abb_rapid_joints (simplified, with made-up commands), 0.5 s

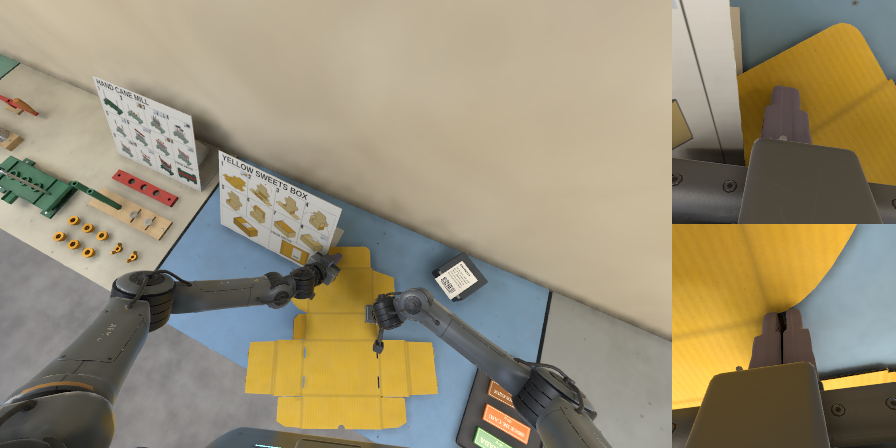R joints 14 29 -62 90 -54 -58 110, 267 -123 21, 1 0 -100, 6 -100 0, 6. L joints 37 27 -104 79 14 -27 67, 440 24 44, 57 -42 -70, -56 -83 5, 0. Torso joints 717. Base. Camera 216 6 944, 36 4 -93, 10 -99 0
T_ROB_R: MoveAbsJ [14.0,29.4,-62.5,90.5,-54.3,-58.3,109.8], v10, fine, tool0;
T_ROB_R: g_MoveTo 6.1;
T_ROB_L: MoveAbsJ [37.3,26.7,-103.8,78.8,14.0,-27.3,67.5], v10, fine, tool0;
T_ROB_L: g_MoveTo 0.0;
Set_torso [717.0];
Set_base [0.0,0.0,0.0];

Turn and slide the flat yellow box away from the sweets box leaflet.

T_ROB_R: MoveAbsJ [14.0,29.4,-62.6,90.4,-54.1,-58.2,109.5], v10, fine, tool0;
T_ROB_R: g_MoveTo 0.3;
T_ROB_L: MoveAbsJ [37.6,27.2,-103.2,77.6,13.0,-25.6,67.9], v30, fine, tool0;
